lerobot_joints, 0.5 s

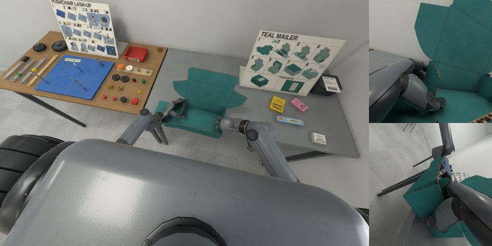R joints -15 38 -23 126 57 -52 -73, 409 -129 833, 42 12 -90, 0 99 13, 9, tips 18 35 123, 25 59 124, 6 60 124, -14 58 121. L joints -15 21 -14 99 110 -30 -41, 470 89 816, 22 -88 -43, -93 -6 -36, 71, tips 29 -17 124, 30 -111 121, 6 -96 125, -17 -101 120. Torso joints 723. Base. Head 12 66. Camera 107 12 1455, 40 9 -91, 21 -98 0
{"right_j1.pos": -15.1, "right_j2.pos": 38.1, "right_j3.pos": -23.4, "right_j4.pos": 126.1, "right_j5.pos": 56.5, "right_j6.pos": -51.6, "right_j7.pos": -72.5, "right_grip.pos": 9, "right_thumb_x.pos": 17.7, "right_thumb_y.pos": 34.7, "right_thumb_z.pos": 123.0, "right_index_x.pos": 24.6, "right_index_y.pos": 59.1, "right_index_z.pos": 123.8, "right_middle_x.pos": 5.6, "right_middle_y.pos": 60.5, "right_middle_z.pos": 123.8, "right_ring_x.pos": -13.6, "right_ring_y.pos": 58.2, "right_ring_z.pos": 121.3, "left_j1.pos": -14.5, "left_j2.pos": 20.9, "left_j3.pos": -13.6, "left_j4.pos": 98.9, "left_j5.pos": 109.7, "left_j6.pos": -29.9, "left_j7.pos": -40.5, "left_grip.pos": 74, "left_thumb_x.pos": 28.7, "left_thumb_y.pos": -16.5, "left_thumb_z.pos": 124.2, "left_index_x.pos": 29.7, "left_index_y.pos": -111.4, "left_index_z.pos": 120.6, "left_middle_x.pos": 5.6, "left_middle_y.pos": -95.8, "left_middle_z.pos": 124.5, "left_ring_x.pos": -17.5, "left_ring_y.pos": -101.2, "left_ring_z.pos": 119.9, "t1.pos": 723.0, "forward.pos": 0.0, "left.pos": 0.0, "turn_left.pos": 0.0, "pan.pos": 12.1, "tilt.pos": 65.6}

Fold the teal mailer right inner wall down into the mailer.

{"right_j1.pos": -19.1, "right_j2.pos": 39.0, "right_j3.pos": -22.9, "right_j4.pos": 126.6, "right_j5.pos": 60.0, "right_j6.pos": -42.8, "right_j7.pos": -83.6, "right_grip.pos": 11, "right_thumb_x.pos": 16.7, "right_thumb_y.pos": 33.6, "right_thumb_z.pos": 123.0, "right_index_x.pos": 24.6, "right_index_y.pos": 60.5, "right_index_z.pos": 124.9, "right_middle_x.pos": 5.6, "right_middle_y.pos": 61.9, "right_middle_z.pos": 124.3, "right_ring_x.pos": -13.8, "right_ring_y.pos": 56.9, "right_ring_z.pos": 120.9, "left_j1.pos": -14.6, "left_j2.pos": 20.4, "left_j3.pos": -13.7, "left_j4.pos": 97.6, "left_j5.pos": 109.6, "left_j6.pos": -30.8, "left_j7.pos": -42.2, "left_grip.pos": 89, "left_thumb_x.pos": 16.7, "left_thumb_y.pos": 0.3, "left_thumb_z.pos": 124.2, "left_index_x.pos": 29.7, "left_index_y.pos": -108.4, "left_index_z.pos": 121.7, "left_middle_x.pos": 5.6, "left_middle_y.pos": -94.2, "left_middle_z.pos": 124.5, "left_ring_x.pos": -16.7, "left_ring_y.pos": -96.9, "left_ring_z.pos": 120.7, "t1.pos": 722.3, "forward.pos": 0.0, "left.pos": 0.0, "turn_left.pos": 0.0, "pan.pos": 12.1, "tilt.pos": 65.6}
